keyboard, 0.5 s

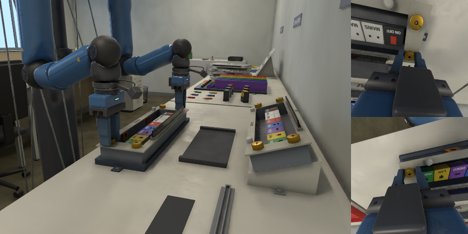R -169 249 667, 0 100 0, 31 0 95, 34. L 24 248 1047, 0 100 0, 30 0 95, 33. Base. Camera 1118, 0 27 96, 100 -2 0

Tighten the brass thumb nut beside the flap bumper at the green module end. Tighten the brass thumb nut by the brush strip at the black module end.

R> e4 x1 L> e4
